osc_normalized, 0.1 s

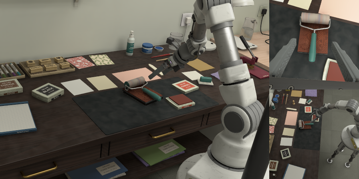R 480 -293 142, 63 -9 -77, -17 -99 -2, 80. Camera -195 963 791, 47 -75 -46, -81 -58 12

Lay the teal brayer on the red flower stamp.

[-0.001, -0.001, 0.005, 0.000, 0.000, 0.000, -1.00]
